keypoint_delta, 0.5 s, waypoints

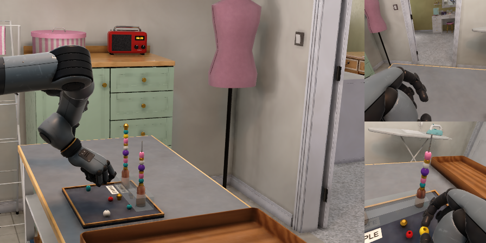R -224 561 1504, 13 90 41, 92 4 -39, 2, tips 17 32 107, 25 56 109, 6 44 67, -13 41 59. L -353 427 1810, 42 87 -27, -56 1 -83, 10, tips 17 -28 107, 26 -64 109, 6 -44 75, -13 -40 66. Base. Camera 640, 1 23 97, 100 -4 0

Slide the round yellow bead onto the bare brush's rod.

R570406476513501495503501496t501504499i500497498m500500500r500500500 L500499500498501496503501504t500500500i499500500m500500500r500500500 B500500500
